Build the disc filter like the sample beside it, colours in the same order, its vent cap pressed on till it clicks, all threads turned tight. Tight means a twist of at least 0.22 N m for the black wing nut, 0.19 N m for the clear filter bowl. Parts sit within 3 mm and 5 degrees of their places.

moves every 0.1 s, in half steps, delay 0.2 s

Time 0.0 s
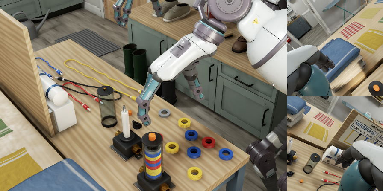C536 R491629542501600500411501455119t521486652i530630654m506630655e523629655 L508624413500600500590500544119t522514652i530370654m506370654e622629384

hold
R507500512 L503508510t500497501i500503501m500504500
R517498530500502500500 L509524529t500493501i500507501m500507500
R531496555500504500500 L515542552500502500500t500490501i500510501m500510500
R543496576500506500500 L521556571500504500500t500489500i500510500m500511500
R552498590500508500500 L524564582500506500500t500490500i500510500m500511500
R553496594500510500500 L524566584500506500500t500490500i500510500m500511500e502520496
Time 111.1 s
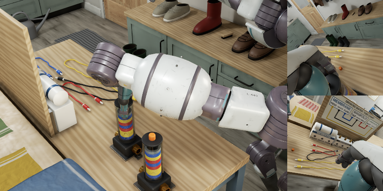C536 R518628590500600501405500470119t521486652i530630654m506630655e556642689 L477669472499600501478501402050t521478653i530408655m506407655e571640422

L501506502496576498500e456452587
Re501500502 L501506502496550498500e479434562
L501506502499536498500e487430553
L501506502499532498500e491432555
L500506500499528498500e495436556
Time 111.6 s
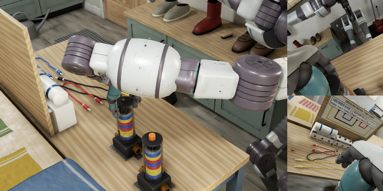C536 R518628590500600500405500470119t521486652i530630654m506630655e556642689 L477670471500600501426500432050t521479653i530410655m506408654e561627442

L500504500500518500500t502484497i499506498m500503499e497458537
hold
hold
hold
L500500500500500500500
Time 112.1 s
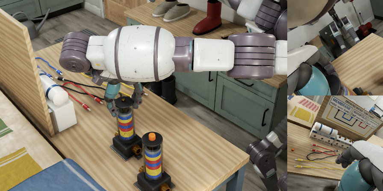C536 R518628590500600500405500470119t521486652i530630654m506630655e556642689 L477670471500600500418500442050t522479653i529409654m506408654e560618450

hold
hold
hold
L500500500
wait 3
Li500508499
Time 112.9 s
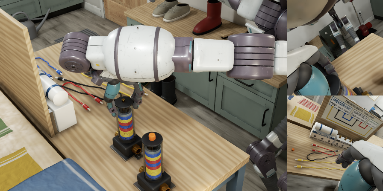C536 R518628590500600500405500470119t521486652i530630654m506630655e556642689 L476670471500600500418500442050t522479653i529409654m506408654e560618450

L501502502500498500500t500493500i500504500m500502500
L501504502500494500500t500501500i499500500m500500501
L501504502499490498500i500499500m500499500e506512485
L501504502499482498500
L498506501500464500500t501500500i500498500m500498500e518518450
L501502502501444502500t501500500i500498500m500498500e531518422
L503500500501422502500t501502500i500496500m500497500
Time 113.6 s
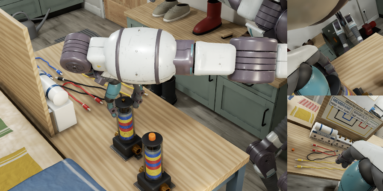C536 R518628590500600500405500470119t521486652i530630654m506630655e556642689 L477670471500600499425500434054t521482653i529408654m506407654e562620444

L503498500503406500500i500497500
L501496502504398502500m500497500e585472392
L500496503503394503500t500499500i500498500
L500496503503392503500e595446417
L498498504503394503500e591428444
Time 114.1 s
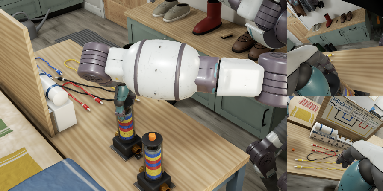C536 R518628590500600500405500470119t521486652i530630654m506630655e556643689 L476670472501600499494499400060t522483653i529404654m505403654e580615419

L498498504503400503500t499500500i501499500e580410474
L498498504503408503500e566396507
L500498503501422504500
L498498501501438504500e534404547
L498498501500450503500
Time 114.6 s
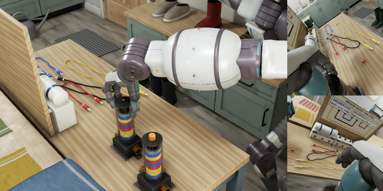C536 R518628590500600500405500470119t521486652i530630654m506630655e556643689 L476670473502600500575498434060t521482653i530402654m505402654e598592416

L497500500500454503500
L499500498498456501500e509436560
L499500498498456501500e507466533
L499500498498454501500e502488512
L499502498500454500500e498496507
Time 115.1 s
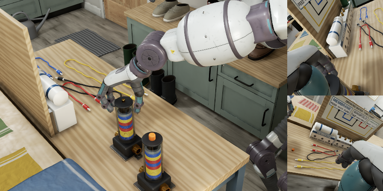C536 R518628591500600500405500470119t521486652i530630654m506630655e556642689 L476670473501600501598500478060t521483653i530402654m505402654e601575430

L497498500500454500500e495494512
L497500500498450501500e490494519
L497498500498440501500e483492530
L497498500498430501500e474496535
L497500500497420500500e459516529
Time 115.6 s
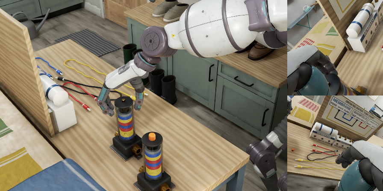C536 R518628590500600500405500470119t521486652i530630654m506630655e556642689 L475670472500600501598500519060t521483653i530402654m505402654e599574433

L499502498499408498500e440544516
L497502497499398498500e425570511
L497500497499394498500e412590511
L500502497499394498500e409606513
L502504496497394497500e416588540
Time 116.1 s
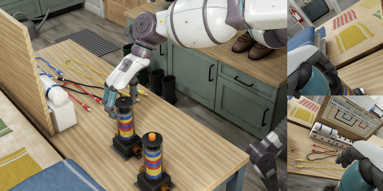C536 R518628590500600500405500470119t521486652i530630654m506630655e556642689 L475670472499600501553499585060t521483653i530402654m505402654e584587437

L503506497499394496500e427554572
L503502500499394496500e439536583
L504500502499400496500
L504502502500414497500e459528563
L503504497500440497500e477504556
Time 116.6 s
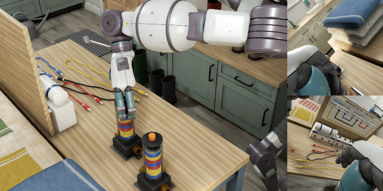C536 R518628590500600500405500470119t521486652i530630654m506630655e556642689 L475670471499600500459499591061t521483653i530402654m505402654e566603451

L502498499500470497500
hold
L501500502
hold
hold
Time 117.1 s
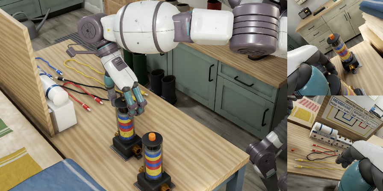C536 R518628590500600500405500470119t521486652i530630654m506630655e556642689 L475670471500600500429500570061t521483653i530402654m505402654e563604458

L500500500500504500500t500498500i500501500m500501500
L500500500500506500500t500495500i500505500m500505500
L500500500500512500500
L500500500500518500500t501500500i500504500m500505500e507498484
L500500500500536500500t500501500i500504500m500504500
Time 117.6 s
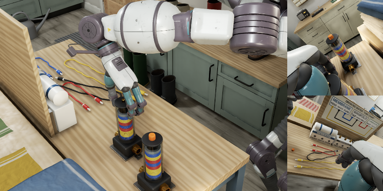C536 R518628590500600500405500470119t521486652i530630654m506630655e556642689 L475670471500600500433500574055t521481653i530406654m506406654e563603458

L500500500500558500500t500498500i500501500m500501500
L498498501501580502500t500492500i500503500m500501500e541460452
L498498501501596502500t500486499i500506499m501502499
L500500503500604500500t500485498i500507499m501504499e557478415
L500500503501606502500t500485498i499509499m501507499e554516390
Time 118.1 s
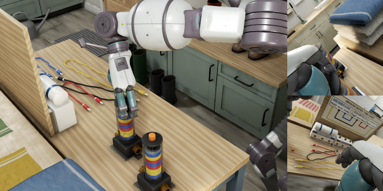C536 R518628591500600500405500470119t521486652i530630654m506630655e556642689 L475670471501600500495500600051t522479653i530408654m506407655e571596447

L500498500501606502500i499510499e557536379
L500498500503604503500m500508498
L501500502501604502500m500506498e566532398
L501500502503604500500
L503500500503600500500e557548415
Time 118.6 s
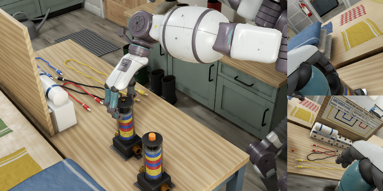C536 R518628590500600500405500470119t521486652i530630654m506630655e556642689 L475671472501600499574500567050t522479653i530409655m506409655e586602420

L502500499504594502500e550548429
L502500499503588500500
L502500499503580500500
L502500499504576499500
L503500497504576499500e498562479
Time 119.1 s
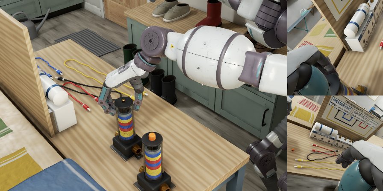C536 R518628590500600500405500470119t521486652i530630654m506630655e556642689 L476671473500600499598500482050t522479653i530409655m505408655e596615404

L503500497503576500500
L503500497502574499500
L502500496502576496500e465558514
L502502496502580496500e455542527
L503502497502586499500e441532542
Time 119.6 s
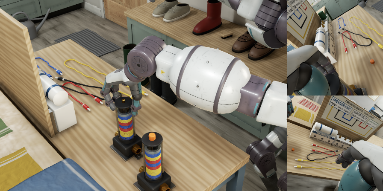C536 R518628590500600500405500470119t521486652i530630654m506630655e556642689 L476670473500600499569500428050t522479653i530408655m505408655e592632402

L503502497500594497500
L502502496500600497500e419520578
L500502497499604496500
L502502496497604497500
L500502497497606497500e417490622
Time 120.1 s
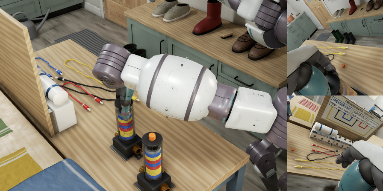C536 R518628590500600500405500470119t521486652i530630654m506630655e556642689 L477671472499600501489500401050t522478653i530408655m505407655e574638418

Re502500499 L502502499497592497500e435466612
Re503500500 L501502502496564495500e465442582
L501502502497540497500e485428560
L502502499497530497500e491426557
L502502499499528498500e492428559
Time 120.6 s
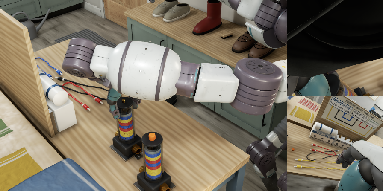C536 R518628590500600500405500470119t521486652i530630654m506630655e556642689 L477671471500600501427501432050t522480653i530410655m505409654e561628441

L500500500497520500500
Le498478520
hold
hold
L502500499500498500500t500486498i500506498m500504499
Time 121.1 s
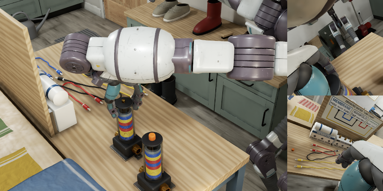C536 R518628590500600500405500470119t521486652i530630654m506630655e556642689 L477671471500600500418500443050t522480653i530410655m505409654e560618450

L500500500500494500500t500494500i500503500m500502500e499508490
L500500500502488499500t501500500i500500501m500499500e504514483
L502500499502480499500t501501500i500499500
L500502500500464500500m500499500e520514452
L501502502500444500500t501501500i500499500m500499500e531520425
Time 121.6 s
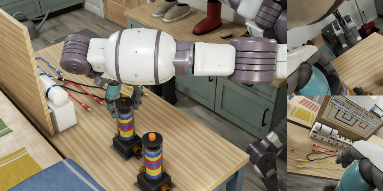C536 R518628590500600500405500470119t521486652i530630654m506630655e556642689 L477671471500600500423500436053t521481653i530409655m505408654e561619446

L500500500500422500500t500502500i500498500m500498500
L500498500501406502500t501504500i500495500m500496500
L501496502501398502500e586476391
L501496502503394503500t500501500e592458402
L500496503503394503500t500498500i500497500m500498500e596444419
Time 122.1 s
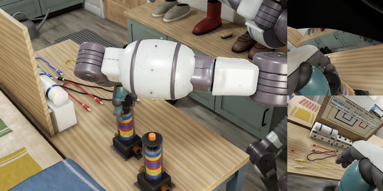C536 R518628590500600500405500470119t521486652i530630654m506630655e556642689 L476671472501600498485498401061t522485653i530404655m505404655e575619423

L498498504503394503500i500499500e591428444
L498500504504398505500t500498500i500499500e582410473
L498498504504404505500
L500498503503420503500e550390534
L498498501500438503500t499499500
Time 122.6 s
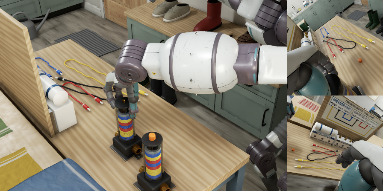C536 R518628590500600500405500470119t521486652i530630654m506630655e556642689 L476671472501600500571499430061t522483653i530402655m505402655e596598414

L497500500500450503500
L499502498498452501500
L500500497498454501500e509434563
L499498498498454501500e506466532
L499500498498454501500e502490512
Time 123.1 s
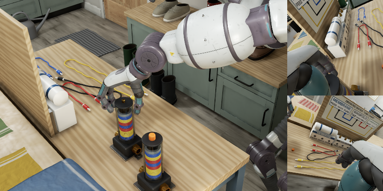C536 R518628590500600500405500470119t521486652i530630654m506630655e556642689 L476671473501600501596499473060t521482653i530402655m505402655e601576429

L497500497498454501500e496496511
L496500498498454501500e493496514
L496498501498448501500e487492522
L498500501500436500500e479492534
L497500500499426498500e470500536
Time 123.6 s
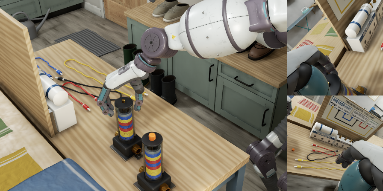C536 R518628590500600500405500470119t521486652i530630654m506630655e556642689 L475671472500600501599500516060t521482653i530402655m505402655e600574432

L499500498499416498500e454524526
L497500497497404500500e438550513
L496502495497396500500e420578510
L497502497499394498500e410598511
L500504497500394497500e409606519
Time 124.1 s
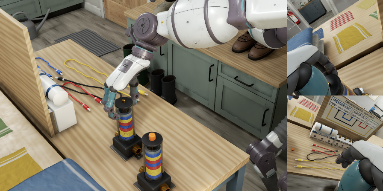C536 R518628590500600500405500470119t521486652i530630654m506630655e556642689 L475670471499600501548499588060t521482653i530402655m505402655e587583437

L502504496499394496500
L503506497499394496500e431546576
L504500502499394496500t501499500
L506500500499404496500e449540567
L504502499499420496500e463520565
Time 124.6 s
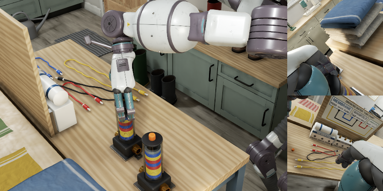C536 R518628590500600500405500470119t521486652i530630654m506630655e556642689 L475671471499600501463499593060t521483653i530402655m505402655e568601449

L502502499500450497500e480500551
L501498502500480497500
hold
hold
L500502500500502500500i500501500m501501500
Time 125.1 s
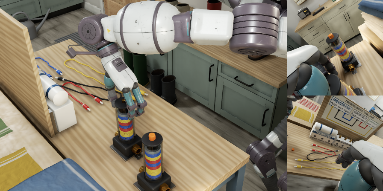C536 R518628590500600500405500470119t521486652i530630654m506630655e556642689 L476671471500600500429500571060t522482653i530402655m505402655e563603458

L500502500500506500500t500496500i500504500m501504500
L500500500500510500500t500495500i500505500m500505500e503504487
L500500500500518500500t499500500i500505500m500505500e506502482
L500500500500536500500t499501500i500505500m500505500
L500498500500554500500t499497500i500502500m500500499
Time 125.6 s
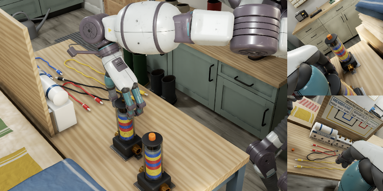C536 R518628590500600500405500470119t521486652i530630654m506630655e556642689 L475671471500600500438500578054t522481654i530407655m506407655e564604456

L498498501500576500500t500490499i500503499m500500499
L498500501501592502500t500485498i500506499m500501499e550456442
L501498502501600502500t500487498m500503500
L501498502501602502500t500487498i500508499m500505500e554506397
L500498500501602502500e552542378
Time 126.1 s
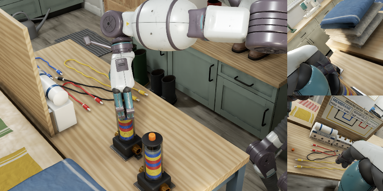C536 R518628591500600500405500470119t521486652i530630654m506630655e556642689 L475671472501600500511500599051t523479653i530407655m506407654e574595444

L500498497501600502500i499509498m500505499
L502498499501600502500
L503498500503600500500e565532406
L503498500504598502500
L503498497504596502500e554552421
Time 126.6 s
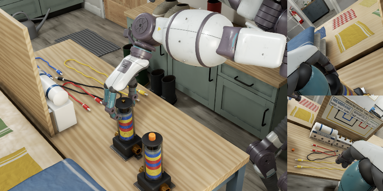C536 R518628590500600500405500470119t521486652i530630654m506630655e556642689 L475671472501600499581500558051t523479653i530409654m506409654e588604417

L503498497503590500500
L503498497503582500500e530552451
L503498497504578499500
L502500496504576499500
L502500496503576500500
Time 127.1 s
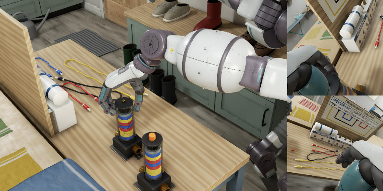C536 R518628590500600500405500470119t521486652i530630654m506630655e556642689 L476671473500600499597499475050t523479653i530408654m505408654e596617403

L502500496502576499500e481564495
Re500500500 L502500496503576497500
L502500496503576497500t497488498e463552518
L502500496502576499500
L502500496500574497500
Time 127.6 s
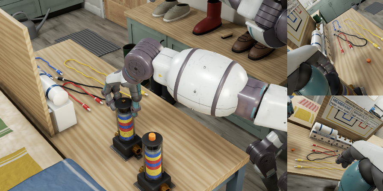C536 R518628590500600500405500470119t521486652i530630654m506630655e556642689 L476671473499600500563500422050t523478653i529408654m505408654e591634402

L500500497500566497500e451522544
L502500499500554497500
L502500499500544497500
L500500497500534497500t493488498i501509499m501505499
L499500498500520497500
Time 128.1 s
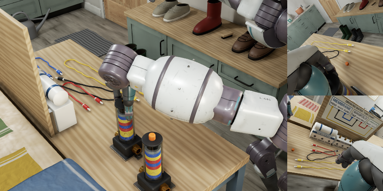C536 R518628590500600500405500470119t521486652i530630654m506630655e556642689 L477671472499600501511501401049t527478653i529408654m505408654e580640411

L502500499t491489498
L503500500499504498500
hold
Lt493492499i500507499m501504499
Lt498497500i500502500m500501500
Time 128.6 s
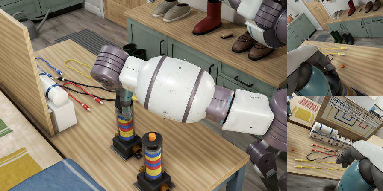C536 R518628590500600500405500470119t521486652i530630654m506630655e556642689 L476671472500600501506501400050t526478653i530408654m505408654e578640414

L502500499t500500499i500499500m500499500
Lt500501500
Li500499500m500499500
Lt500501500i500499500m500499500
Lt500503500i500497500m500497500
Lt498506500i500493500m501492500
Lt497505500m501491500
Lt496503500m501495500
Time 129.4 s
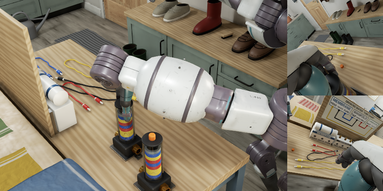C536 R518628590500600500405500470119t521486652i530630654m506630655e556642689 L477671472500600501505501400059t526482653i530403655m504403655e577640414

hold
hold
hold
L500496500
L500490500500498500500t499500500
L500480500500490500500
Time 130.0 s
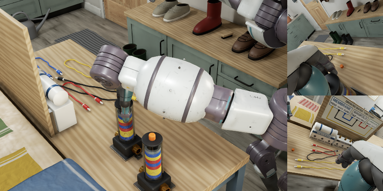C536 R518628590500600500405500470119t521486652i530630654m506630655e556642689 L477671472500600501505501400066t522485653i530399655m505398655e577640414

L500470500500480500500e517478486
L501464502500472500500e523472481
L501464502500470500500e523476481
L501464502500468500500e524474479
L500466500500468500500
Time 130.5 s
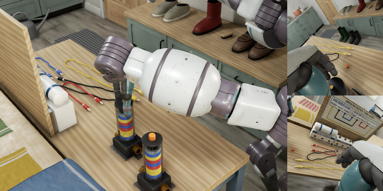C536 R518628590500600500405500470119t521486652i530630654m506630655e556642689 L477663472501600500526500404066t521485653i530399655m505398655e581635411

L498460501501470502500
L500464500501474502500
L500476500501484502500
L500492500500494500500
hold
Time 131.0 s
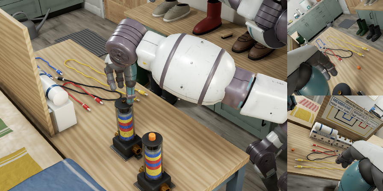C536 R518628590500600500405500470119t521486652i530630654m506630655e556642689 L477654472500600501546500411066t521485653i530399655m505398655e586629408

hold
hold
L501500502t500503501i499496501m500506498
Lt500512501i497487501m501522487
Lt501518501i494478500m502539466
Lt501520499i493479498m502539452
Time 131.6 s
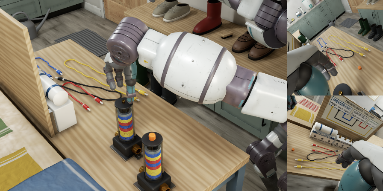C536 R518628590500600500405500470119t521486652i530630654m506630655e556642689 L477655472501600501547500412068t521487654i529396655m505402653e586629408

Lt500518497i495487497m504524454
Li497494498m503509473
Li499497499m500502489
Lm500500496
hold
